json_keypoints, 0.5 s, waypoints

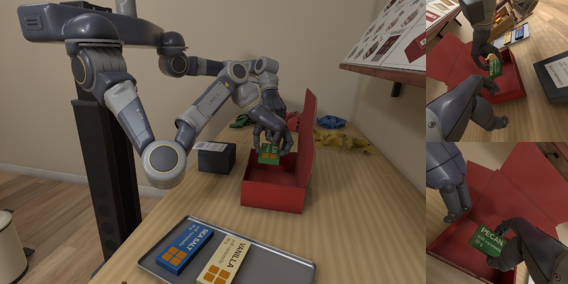R 502 -55 120, 0 -1 -100, 100 3 0, 50, tips 15 15 125, 24 80 126, 6 79 125, -11 43 56, -22 42 51. L 480 101 134, 0 0 -100, -33 94 0, 59, tips 15 -10 124, 23 -84 125, 6 -84 125, -9 -41 66, -21 -39 60. Base. Camera 525 -714 378, -27 90 -34, 96 28 -1
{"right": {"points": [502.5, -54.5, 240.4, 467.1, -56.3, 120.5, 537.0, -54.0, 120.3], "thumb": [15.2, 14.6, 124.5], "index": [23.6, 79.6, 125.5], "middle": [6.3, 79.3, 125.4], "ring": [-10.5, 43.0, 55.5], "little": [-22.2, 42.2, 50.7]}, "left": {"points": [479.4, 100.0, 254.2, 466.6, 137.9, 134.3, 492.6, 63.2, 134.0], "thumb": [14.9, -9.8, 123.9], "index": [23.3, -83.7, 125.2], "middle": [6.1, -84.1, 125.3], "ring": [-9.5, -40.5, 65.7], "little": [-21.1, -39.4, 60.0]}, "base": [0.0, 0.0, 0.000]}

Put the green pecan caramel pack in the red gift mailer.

{"right": {"points": [505.1, -55.8, 201.0, 477.5, -56.2, 81.0, 532.4, -54.5, 81.0], "thumb": [16.0, 31.8, 121.8], "index": [22.8, 70.1, 124.6], "middle": [6.1, 69.9, 123.5], "ring": [-10.7, 43.3, 55.4], "little": [-21.5, 41.3, 51.1]}, "left": {"points": [478.8, 99.2, 254.6, 466.1, 137.3, 134.8, 492.2, 62.4, 134.5], "thumb": [15.3, -10.4, 124.0], "index": [23.3, -83.8, 125.2], "middle": [6.8, -84.1, 125.0], "little": [-20.9, -39.4, 60.1]}}
